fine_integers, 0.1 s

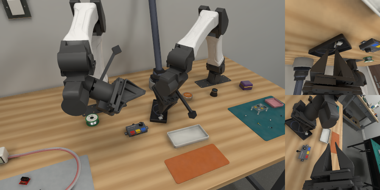R 306 -216 215, 24 83 -50, 71 20 67, 17. L 217 -83 29, -42 -23 -88, 23 -96 14, 19. Camera 768 -393 552, -76 30 -58, 37 93 0
30568,-21600,21527,-11793,-22760,-14477,1679,21669,-8294,2888,28617,2900,-6712,1920

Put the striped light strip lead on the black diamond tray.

30563,-21576,21554,-11793,-22760,-14477,1702,21251,-7634,4809,28648,2916,-6739,2420
